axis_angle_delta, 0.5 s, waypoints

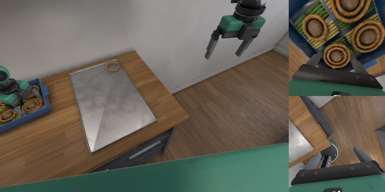R 489 -351 297, 0 0 -100, 0 -100 0, 110. L 555 495 37, 0 0 -100, 94 -33 0, 96. Base. Camera 128 -10 577, 60 -8 -80, -14 -99 0

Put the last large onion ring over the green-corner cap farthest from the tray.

right position: 0.0 0.0 0.0; rotation: 0.39 -0.92 0.03 0.1
left position: 1.1 -1.6 4.8; rotation: 0.09 0.00 -1.00 2.2; gripper: 10.0
